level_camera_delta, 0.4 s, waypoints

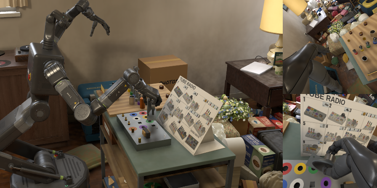R 61 836 1837, 1 95 31, 100 1 -4, 36, tips 15 21 124, 23 72 125, 6 72 126, -10 43 56, -22 42 51. L -274 602 2436, 0 100 0, -93 0 -36, 96, tips 15 12 123, 21 -106 124, 4 -106 125, -13 -107 122, -28 -104 102. Base. Camera 1006, 0 39 92, 100 -1 0

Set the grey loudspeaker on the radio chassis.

R529513402500460499486t503528492i499486497m500486495r500500500l501499500 B500500500
